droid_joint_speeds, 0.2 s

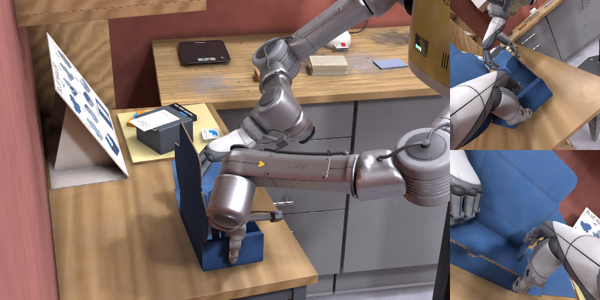R joints 49 25 -73 103 6 -87 88, 634 -2 69, 17 -1 -99, 98 -7 17, 88, tips 10 -1 134, 25 101 136, 6 104 133, -11 96 131. L joints 56 45 -61 76 109 -65 -71, 658 194 31, -1 -3 -100, 14 99 -3, 10, tips 17 -39 134, 25 -68 135, 7 -62 136, -11 -60 132. Torso joints 862. Base. Camera 985 1333 911, -23 -85 -47, -96 27 -1

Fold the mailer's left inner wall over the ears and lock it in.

[0.00, 0.00, 0.00, 0.00, 0.00, 0.00, 0.00, 0.18, 0.000, 0.000, 0.000, 0.000, 0.000, 0.000, 0.000, 0.000, 0.000, 0.000, 0.000, 0.000, 0.00, 0.00, 0.00, 0.00, 0.00, 0.00, 0.00, 1.00, 0.005, -0.022, -0.010, 0.000, 0.016, -0.005, 0.000, 0.008, -0.005, 0.000, -0.002, -0.005, 0.000, 0.000, 0.000, 0.00]
